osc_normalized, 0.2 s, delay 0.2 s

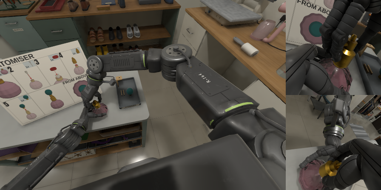R 456 121 91, 0 -1 -100, -54 84 -1, 26, tips 12 18 105, 20 57 105, 6 56 106, -8 33 55, -18 33 50. L 459 114 35, 33 -82 -46, -93 -38 0, 67, tips 13 2 104, 18 -75 106, 4 -80 105, -10 -78 102, -24 -74 92. Base. Camera 123 -18 567, 55 -16 -82, -28 -96 0

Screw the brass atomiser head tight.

[-0.001, -0.007, -0.006, 0.001, -0.007, -0.491, 0.83, 0.010, 0.069, -0.029, -0.008, -0.036, -0.013, -0.003, -0.030, -0.016, 0.000, 0.000, -0.006, 0.004, -0.001, -0.009, 0.002, 0.002, 0.001, -0.001, -0.003, 0.182, -0.29, 0.000, 0.000, 0.000, 0.000, 0.000, 0.000, 0.000, 0.000, 0.000, 0.000, 0.000, 0.000, 0.000, 0.000, 0.000, 0.000, 0.000, 0.000]
